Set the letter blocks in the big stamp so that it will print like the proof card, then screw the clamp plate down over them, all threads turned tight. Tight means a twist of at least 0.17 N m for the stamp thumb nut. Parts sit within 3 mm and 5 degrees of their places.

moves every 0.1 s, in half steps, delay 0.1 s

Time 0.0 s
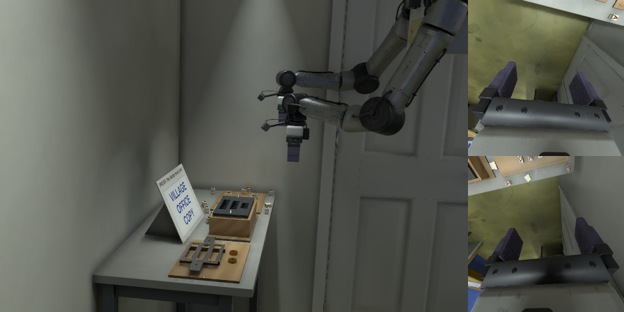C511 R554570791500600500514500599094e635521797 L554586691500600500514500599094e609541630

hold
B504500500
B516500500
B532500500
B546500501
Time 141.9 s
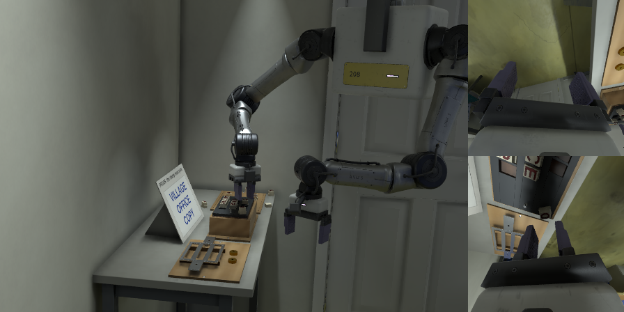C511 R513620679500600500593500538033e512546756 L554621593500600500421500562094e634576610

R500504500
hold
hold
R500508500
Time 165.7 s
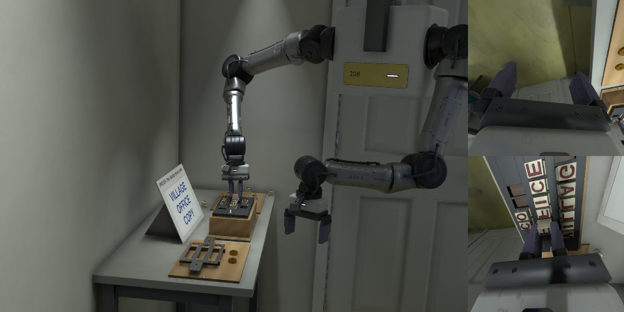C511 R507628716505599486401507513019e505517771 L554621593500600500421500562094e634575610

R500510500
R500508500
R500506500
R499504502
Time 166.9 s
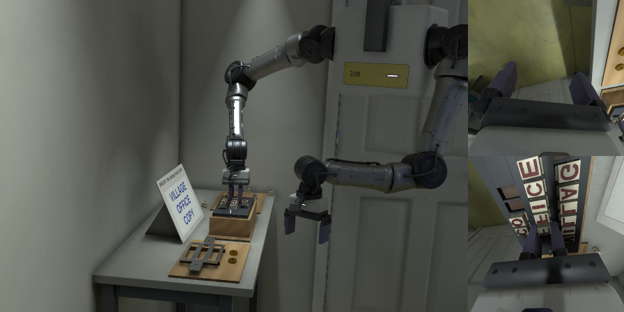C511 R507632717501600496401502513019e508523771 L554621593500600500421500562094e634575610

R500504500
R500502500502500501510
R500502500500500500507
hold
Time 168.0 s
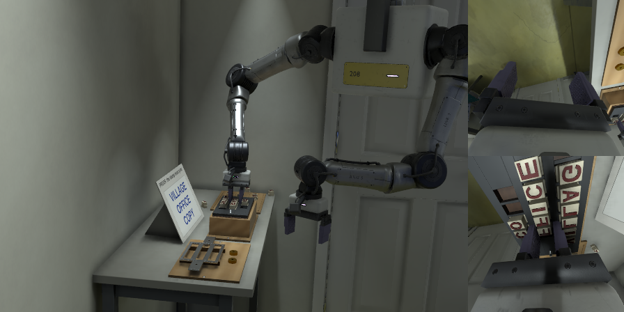C511 R507633717500600499401500513026e509526771 L554621593500600500421500562094e634575610

Re544528523
Re554534526
Re561538522
Re566544520
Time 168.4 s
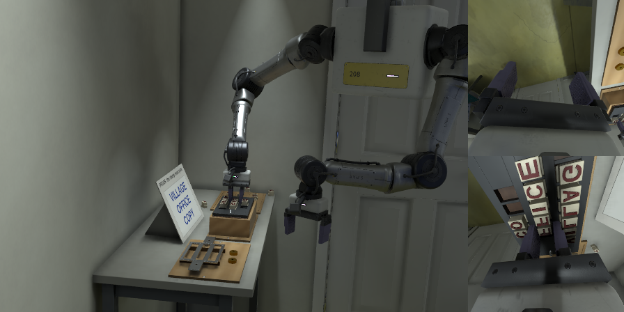C511 R507633716500600499401500513026e517530775 L554621593500600500421500562094e634575610

R500500500e570546516
Re573550511
Re577552504
Re581554496
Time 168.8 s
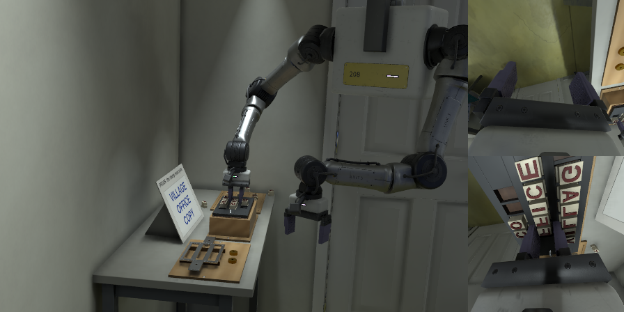C511 R507633716500600499401500513026e531539779 L554621593500600500421500562094e634576610

Re580554489
Re579556482
R498500499e578556475
Re560544475
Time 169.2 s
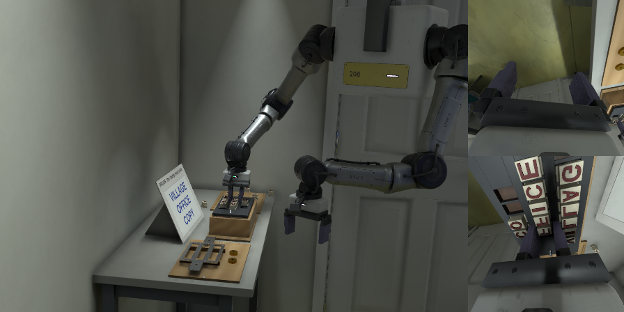C511 R507633717500600499401500513026e548550778 L554621593500600500421500562094e634575610

hold
hold
hold
R500500500
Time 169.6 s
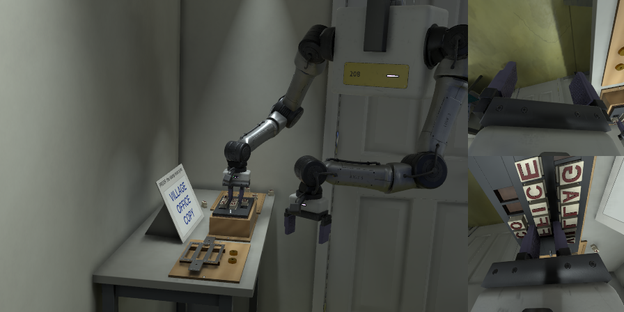C511 R507633717500600499401500513026e555556775 L554621593500600500421500562094e634575610

hold
R500494500
R500486500
R500474500
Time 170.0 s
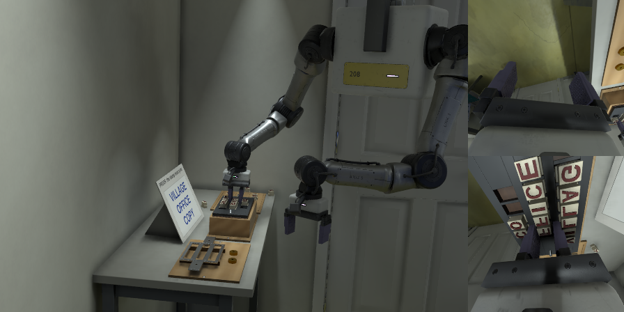C511 R507632717500600499401500513026e555556775 L554621593500600500421500562094e634575610

R500464500501500498506
R500466509501502498500
R500480522500502500500
R499492546500502500500
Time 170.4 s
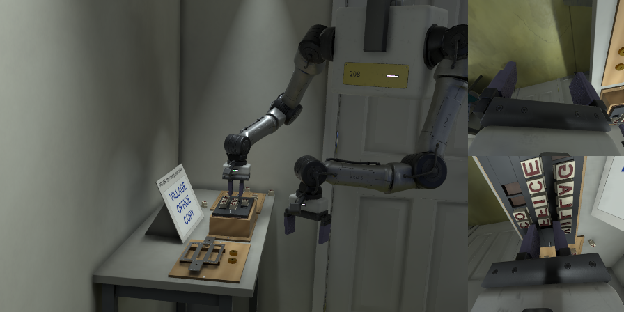C511 R506626717500600500401500514026e555553777 L554621593500600500421500562094e634575610

R497498572500504500500e524468532
R494500600500506500500e532458539
R495502619500508500500
R495500628500508500500
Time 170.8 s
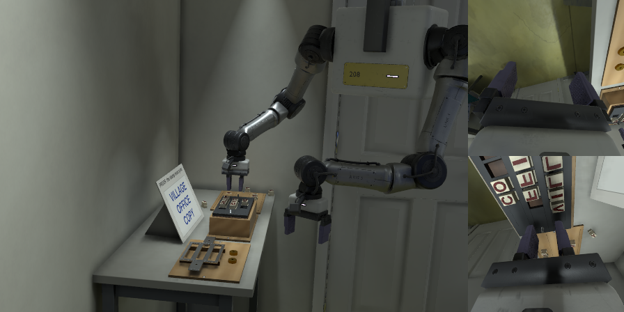C511 R505625731500600499401500517032e559546784 L554621593500600500421500562094e634576610

R493500627502506501500e541464525
R491498626502506501500e562500502
R494500625500508500500e571526485
R495504628500508500500e558534476
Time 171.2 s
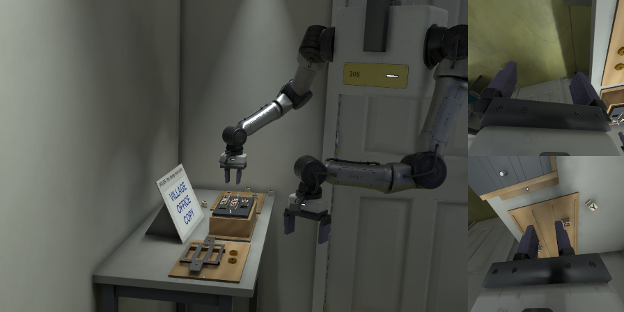C511 R503625757500600500402500521032e568539789 L554621593500600500421500562094e634575610

R497508629501508498500e531520484
R496522622503506499500
R495538610502506501500
R495552585
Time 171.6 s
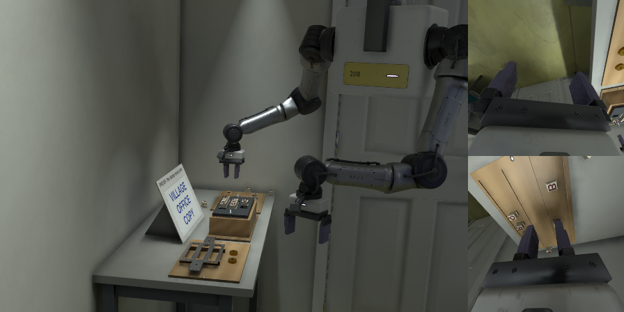C511 R502627784501600500404501527032e574543787 L554621593500600500421500562094e634575610

R497560559500504500500
R497554532
R499538511
R499520502
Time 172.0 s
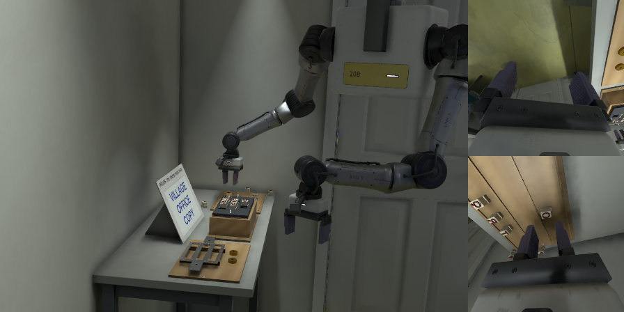C511 R501638797500600499404501529032e568547784 L554621593500600500421500562094e634575610

R498508499
hold
hold
R499502497
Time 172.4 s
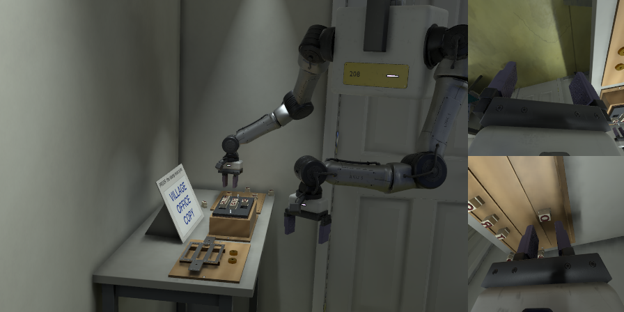C511 R501640798500600500404500529032e567548783 L554621593500600500421500562094e634575610

R499510497500498500500
R500518500
R500526500500498500500
R500528500
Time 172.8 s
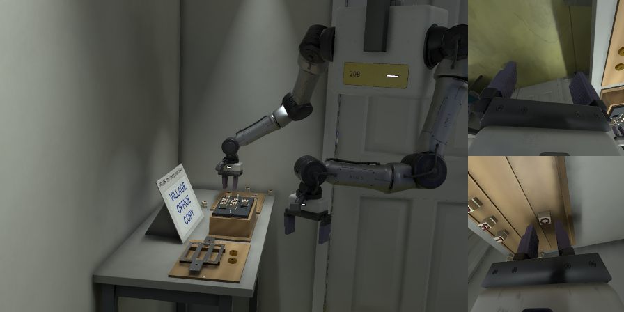C511 R501643798500600500404500528032e566549782 L554621593500600500421500562094e634575610

R500526500
R501524498
R500518500
R500510500
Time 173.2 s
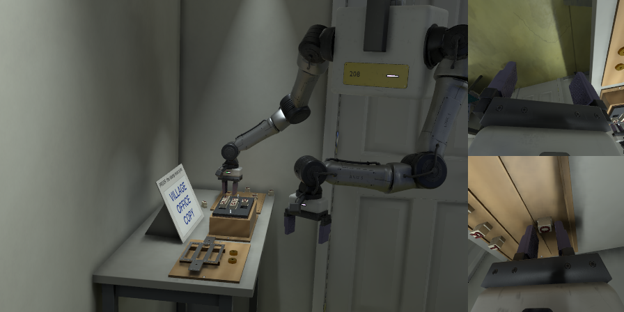C511 R501648797500600500404500528032e564552780 L554621593500600500421500562094e634575610

R500504500
hold
R500500500500500500468
R500500500
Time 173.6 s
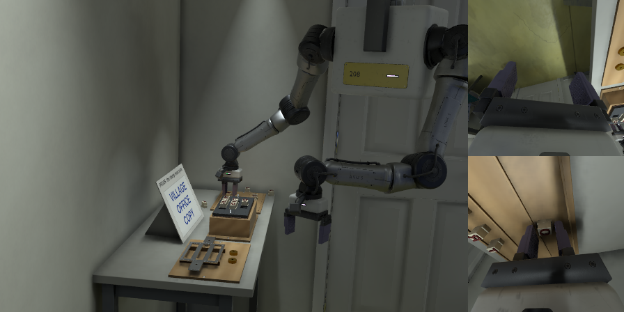C511 R501649797500600500404500528032e563553779 L554621593500600500421500562094e634575610

hold
hold
hold
hold
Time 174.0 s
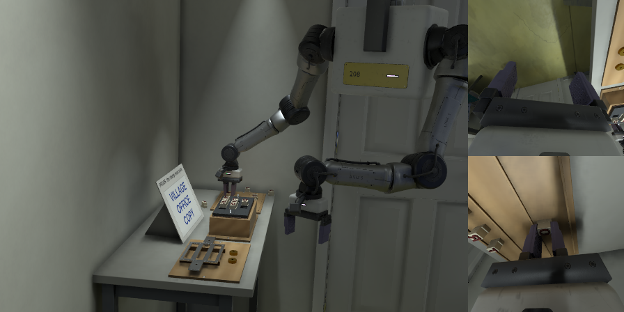C511 R501649797500600500404500528019e563553779 L554621593500600500421500562094e634575610

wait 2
R500492500
R500480500
R500460496
R499444484
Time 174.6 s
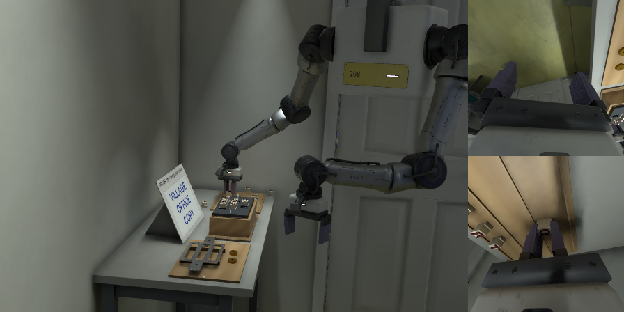C511 R501646797500600500404500528019e564552780 L554621593500600500421500562094e634575610

R502426461498498499500e543468526
R504418435496496498500
R505422406494494499500
R507432385492492498500
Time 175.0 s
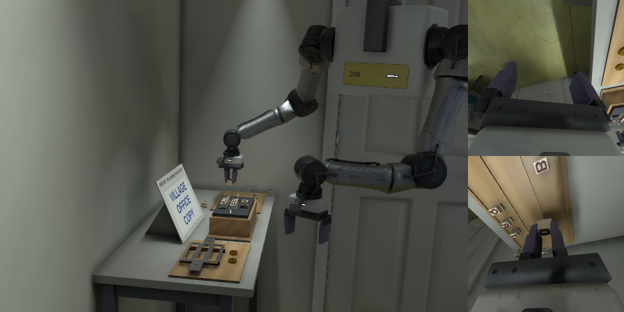C511 R502631788501600499404501526019e572546785 L554621593500600500421500562094e634576610

R507450373492492498500
R509470369492494498500
R508488367492494498500
R509496369492492498500e491538473
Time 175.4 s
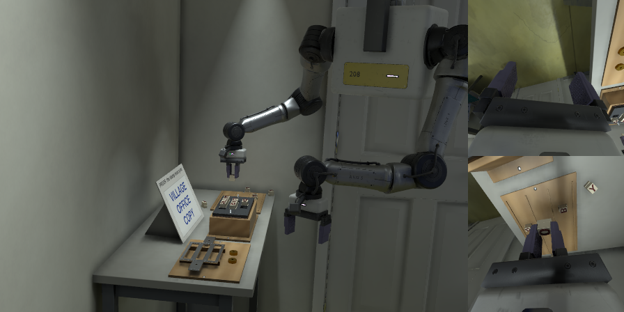C511 R504622762502600494402503521019e576544786 L554621593500600500421500562094e634576610

R509500369493492496500e486544466
R509500372493494496500
R507500382492494498500
R506504397494494499500
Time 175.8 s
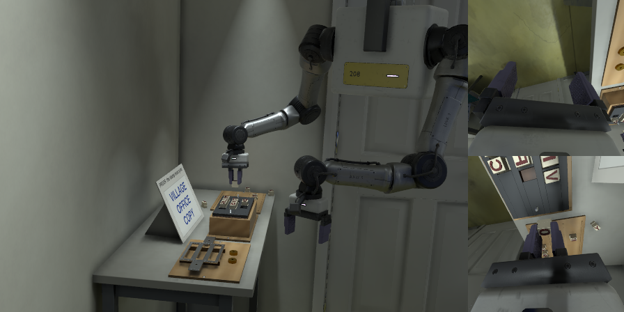C511 R506622735504599490401506516019e573552780 L554621593500600500421500562094e634575610

R505514424496496498500
R503524450
R501526476498498499500
R502522492
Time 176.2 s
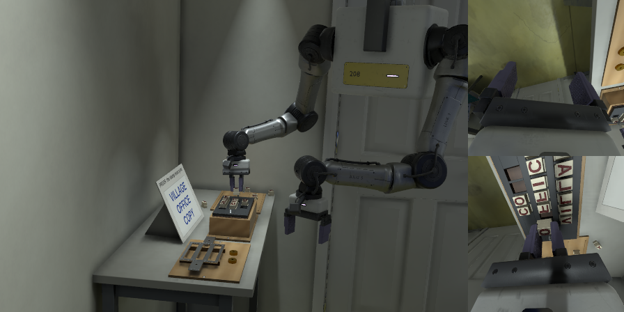C511 R507625721505599488401507514019e570559773 L554621593500600500421500562094e634575610

R500516500
R500510500
R500504500
hold
